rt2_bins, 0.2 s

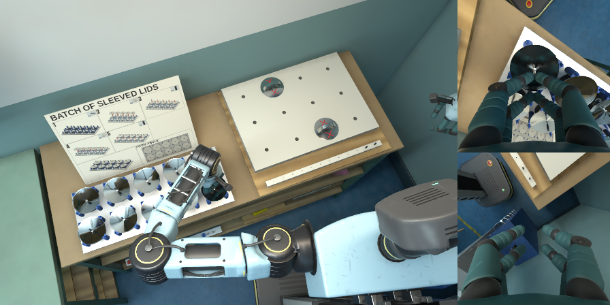R 408 -338 1066, 0 0 -100, 94 -35 0, 25, tips 18 -21 131, 19 21 131, -19 21 131, -19 -21 131. L 341 378 901, 0 0 -100, -70 71 0, 0, tips 19 9 131, 19 -7 131, -19 -5 130, -19 5 130. Base. Camera 0 350 2057, 35 -4 -93, -10 -99 0

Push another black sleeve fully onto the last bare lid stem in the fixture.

0 128 128 128 128 128 128 197 128 128 128 128 128 128 128 128 128 128 128 128 128 128 127 128 128 128 254 128 128 128 128 130 126 128 129 127 128 127 127 128 128 128
